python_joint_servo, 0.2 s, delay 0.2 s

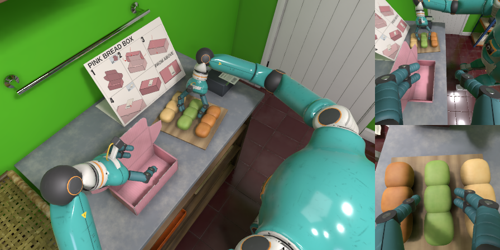R joints 83 54 -31 78 -87 95 -154, 590 -176 48, -8 48 -87, 98 18 1, 66, tips 0 -43 146, 12 41 147, -12 41 147. L joints 79 73 1 99 -57 101 -122, 465 221 306, 1 -74 -67, -100 -1 -1, 70, tips 0 44 145, 12 -43 147, -12 -43 147. Torso joints 342. Base. Camera 155 425 916, 37 -49 -79, -80 -60 0
right.servo_j([1.452, 0.948, -0.542, 1.361, -1.516, 1.651, -2.692])
right.gripper.move(0.066)
right.move_thumb(0.000, -0.043, 0.146)
right.move_index(0.012, 0.041, 0.147)
right.move_middle(-0.012, 0.041, 0.147)
left.servo_j([1.380, 1.268, 0.023, 1.733, -0.992, 1.762, -2.137])
left.gripper.move(0.070)
left.move_thumb(0.000, 0.044, 0.145)
left.move_index(0.012, -0.043, 0.147)
left.move_middle(-0.012, -0.043, 0.147)
torso.move(0.342)
base.move(0.000, 0.000, 0.000)

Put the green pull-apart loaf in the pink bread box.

right.gripper.move(0.038)
right.move_thumb(0.000, -0.029, 0.146)
right.move_index(0.012, 0.027, 0.147)
right.move_middle(-0.012, 0.027, 0.147)
left.move_index(0.012, -0.043, 0.146)
left.move_middle(-0.012, -0.043, 0.146)
